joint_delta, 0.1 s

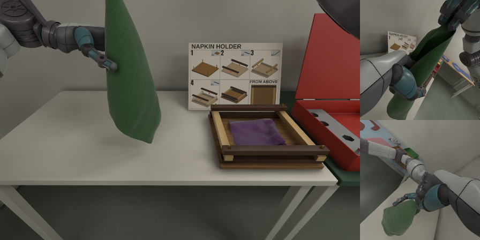R joints 147 9 -65 59 119 -95 -35, 735 141 481, 0 0 -100, -17 99 0, 0, tips 20 52 154, 31 67 155, 6 64 156. L joints 118 57 -64 95 144 -67 16, 697 147 301, -60 -68 -43, -75 66 0, 28, tips 21 -34 153, 30 -82 155, 6 -82 154. Torso joints 267. Base. Head 0 35. Camera 269 0 431, 81 0 -58, 0 -100 0

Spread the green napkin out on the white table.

R498501500502500501500501t503520493i499486495m501492496 L485476495452523431435501t500500500i500500500m500499500 T501 E500500
